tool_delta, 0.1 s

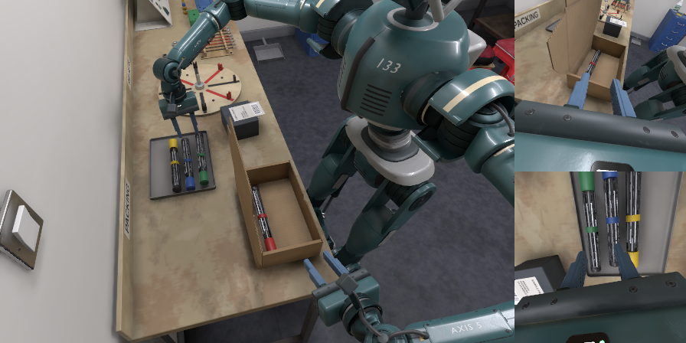R -239 731 777, 12 98 -14, -94 6 -33, 43. L 112 635 284, -36 38 85, 92 -1 39, 34. Base. Camera 849, -2 77 64, 100 2 0

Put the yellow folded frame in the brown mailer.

R520544505489500506500 L500500500 B500500500
